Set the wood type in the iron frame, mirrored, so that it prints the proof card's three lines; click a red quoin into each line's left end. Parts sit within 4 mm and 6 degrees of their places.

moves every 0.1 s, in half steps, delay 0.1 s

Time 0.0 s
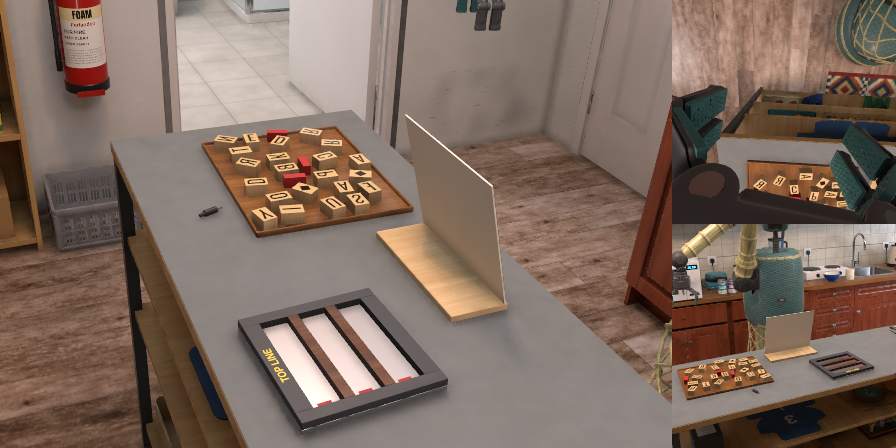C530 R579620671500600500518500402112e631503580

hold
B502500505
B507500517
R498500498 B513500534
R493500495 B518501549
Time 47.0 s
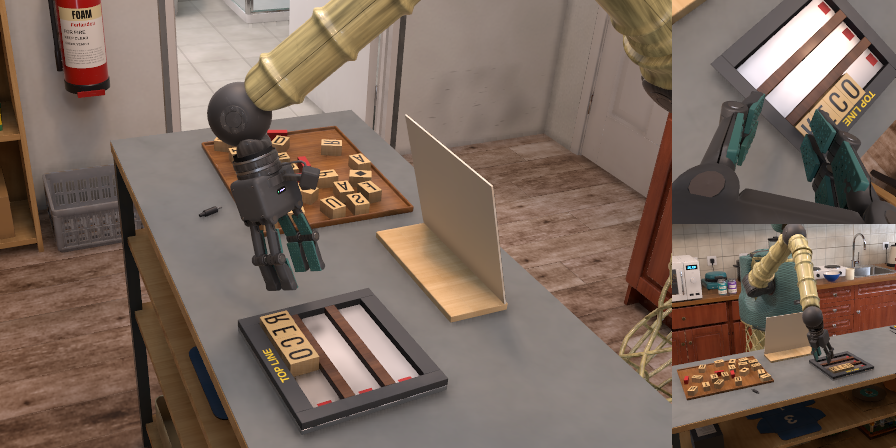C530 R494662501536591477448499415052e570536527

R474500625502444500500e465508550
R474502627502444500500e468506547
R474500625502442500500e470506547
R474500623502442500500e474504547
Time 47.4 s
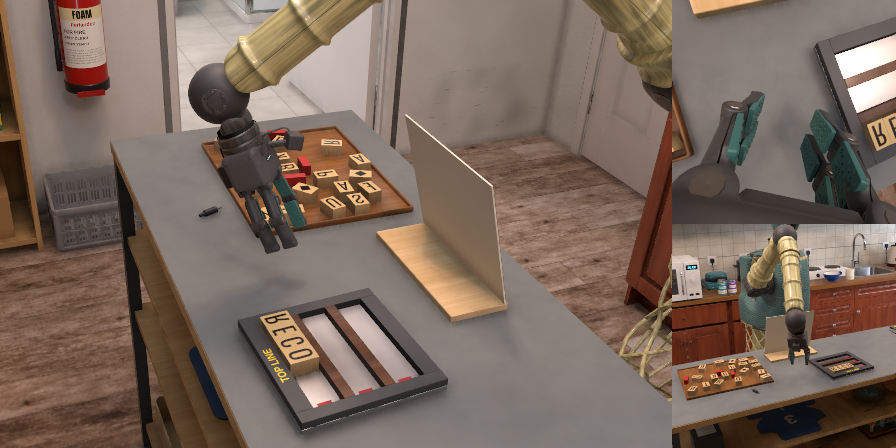C530 R489661528542591494488499401052e562537538

R474500625502442500500e478504546
R472500625502444500500e480502546
R470500626502444500500e484500546
R470500626502442502500e487498548
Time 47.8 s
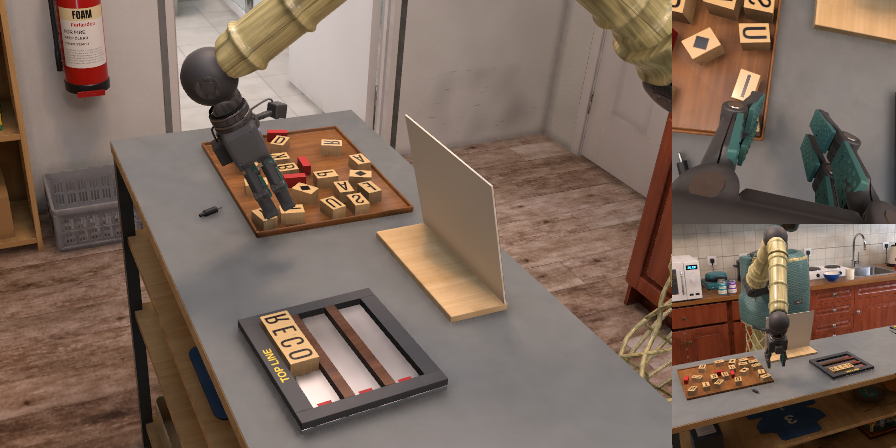C530 R483661555541591512529500404052e557538550

R470500624502442502500e489496549
R470498622500442502500e491492551
R468500624500442500500
R468504624502442500500
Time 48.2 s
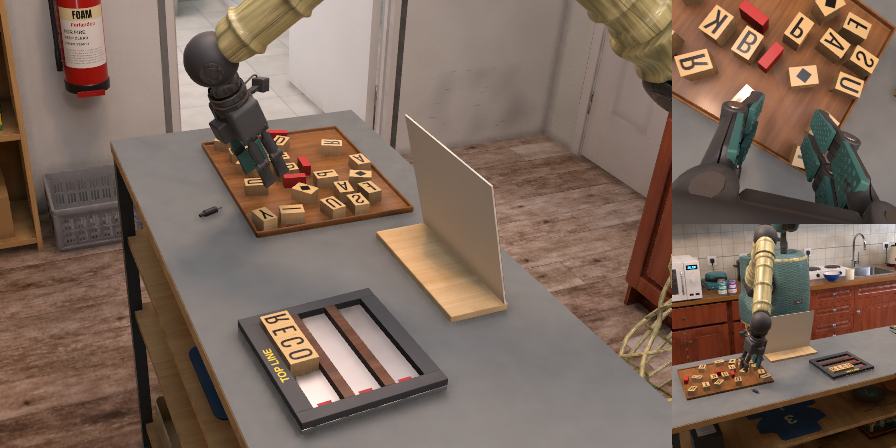C530 R476661582532591527567499425052e555537561

R468506620502444502500
R470508607502450502500
R475512591502456502500
R482516564500468502500
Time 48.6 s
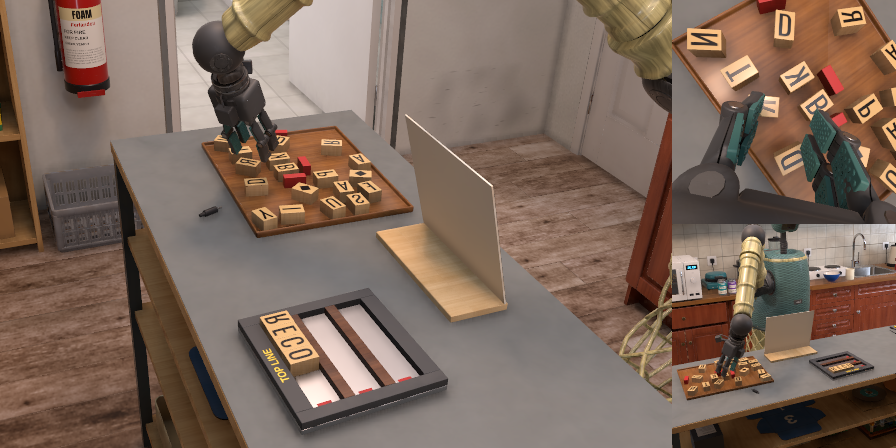C530 R470663607519591538590499456052e553536575

R488514539500480502500
R494506519502490502500
hold
R502498498
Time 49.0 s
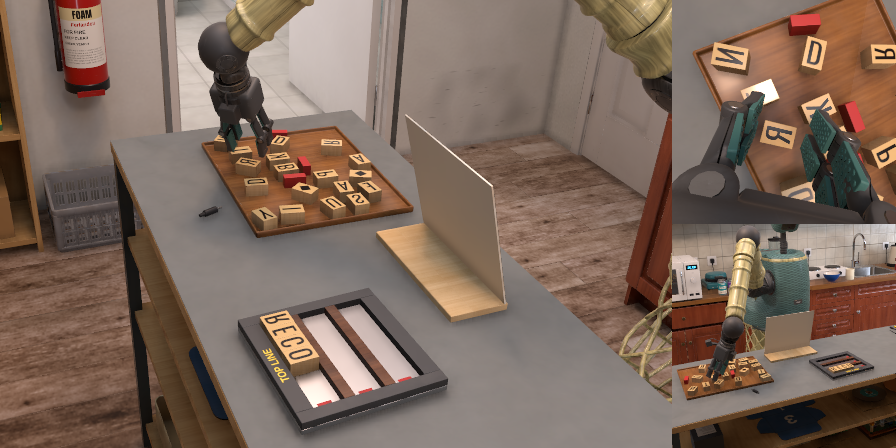C530 R468666615513591540595500468052e552537581

hold
R502502500
R500510498500498500500
R500520498500496500500
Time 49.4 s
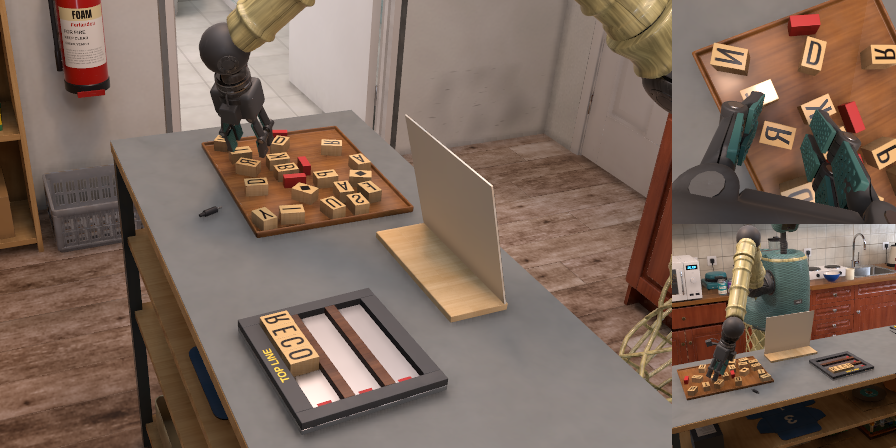C530 R468666615513590541595500468052e552537580

R502524498500496500500
R502522500
R502516500
R500510500
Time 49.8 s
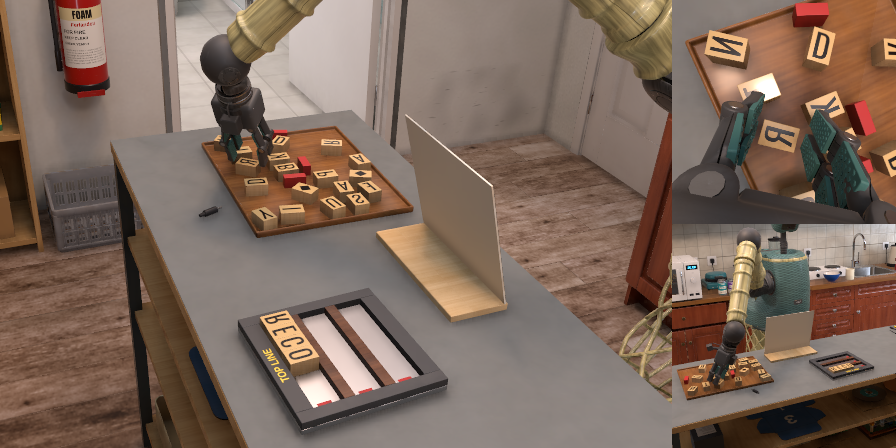C530 R468671615513590541596500470052e550539580

hold
hold
R502498498500500500479
hold
